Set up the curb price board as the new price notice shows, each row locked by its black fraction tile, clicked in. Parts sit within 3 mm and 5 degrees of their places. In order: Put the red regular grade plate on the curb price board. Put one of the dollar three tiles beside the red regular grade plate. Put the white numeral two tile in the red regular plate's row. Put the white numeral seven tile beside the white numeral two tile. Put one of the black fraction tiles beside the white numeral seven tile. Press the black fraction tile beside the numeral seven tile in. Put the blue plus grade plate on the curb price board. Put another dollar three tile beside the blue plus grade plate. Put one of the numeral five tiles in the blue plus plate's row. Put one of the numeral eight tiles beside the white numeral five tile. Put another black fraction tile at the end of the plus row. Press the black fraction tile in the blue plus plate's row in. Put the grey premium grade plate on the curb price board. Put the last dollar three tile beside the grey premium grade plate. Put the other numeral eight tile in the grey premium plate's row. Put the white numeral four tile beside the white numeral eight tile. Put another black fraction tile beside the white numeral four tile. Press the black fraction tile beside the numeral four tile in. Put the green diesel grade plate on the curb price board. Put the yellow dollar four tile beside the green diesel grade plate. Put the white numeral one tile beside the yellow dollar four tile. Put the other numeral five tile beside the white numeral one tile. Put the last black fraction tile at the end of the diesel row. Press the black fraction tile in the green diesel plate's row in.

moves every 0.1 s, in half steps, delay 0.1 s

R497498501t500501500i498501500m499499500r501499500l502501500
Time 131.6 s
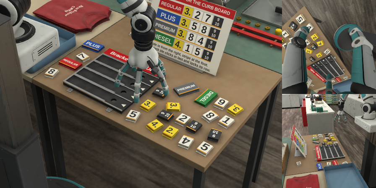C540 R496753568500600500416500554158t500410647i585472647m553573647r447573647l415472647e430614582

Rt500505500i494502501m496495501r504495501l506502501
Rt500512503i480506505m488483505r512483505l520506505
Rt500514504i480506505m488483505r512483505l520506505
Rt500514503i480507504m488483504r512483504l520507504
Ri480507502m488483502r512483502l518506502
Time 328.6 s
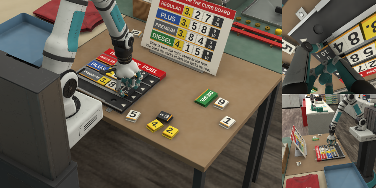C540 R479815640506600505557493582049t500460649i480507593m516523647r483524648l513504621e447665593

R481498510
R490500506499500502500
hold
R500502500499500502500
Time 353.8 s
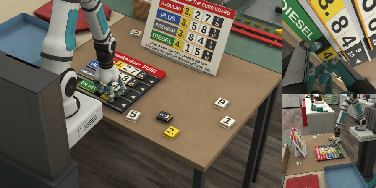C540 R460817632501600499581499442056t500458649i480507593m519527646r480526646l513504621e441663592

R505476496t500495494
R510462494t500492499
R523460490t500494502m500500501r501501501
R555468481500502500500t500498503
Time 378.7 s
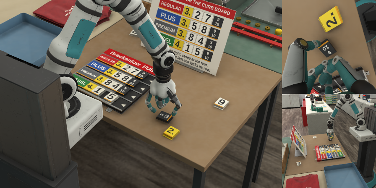C540 R516813604502600499415502552060t500451646i480507593m519526647r481526646l513504621e464666577

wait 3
R498498499
hold
hold
R498510499
R496522500
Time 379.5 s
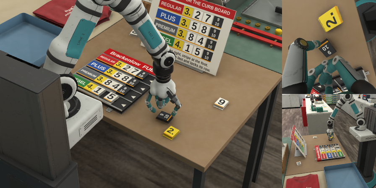C540 R516813604502600499415502552060t500451646i480507593m519526647r481526646l513504621e464666577

R498526499
R498524499
R498518499
R500510500
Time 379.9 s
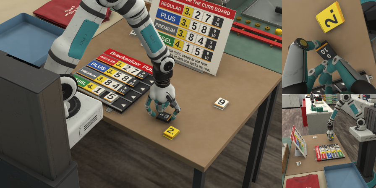C540 R516819604501600499415502552060t500451646i480507593m519526647r481526646l513504621e468669579

R499504497
hold
hold
hold
Rt500505502m498497500r502497500
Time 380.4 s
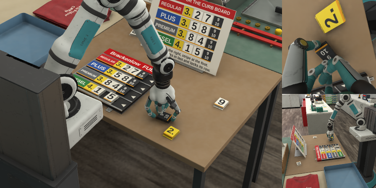C540 R516820604502600499415502552060t500451646i480507593m519526647r481526646l513504621e469670580

hold
Rt500506502m498497500
Rt500509500
Rt500510500
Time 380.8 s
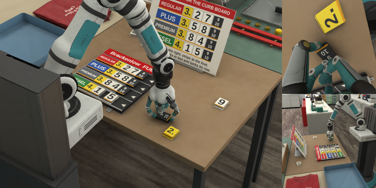C540 R516820604502600499415502552051t500458649i480507593m517524647r483524647l513504621e469670580

Rt500510499
Rt500512498r501498500
Rt500512497m499497499r501496499
Rm499494498r502493498
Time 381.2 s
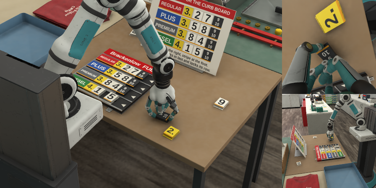C540 R516820604502600499415502552051t500463649i480507593m517526647r483526648l513504621e469669580

Rm499491497r502491497
Rm499490497r501490497
hold
R500498500
R500484500
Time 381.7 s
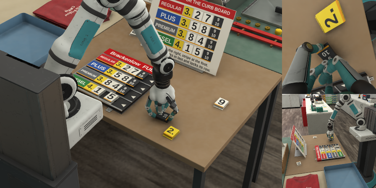C540 R516820604502600499415502552050t500462649i480507593m517525647r482525647l513504621e469669580

R498468499500502500500
R494454499500506500500
R487450503500514500500
R471462512503530499500
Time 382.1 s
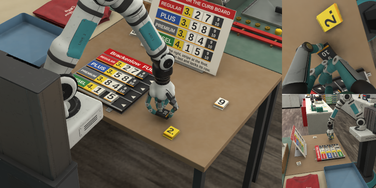C540 R515814604502600499416502554050t500462649i480507593m517525647r482525647l513504621e465666577

R456480520503548499500
R445490523503560499500
R440492525504566500500
R437492526504570500500
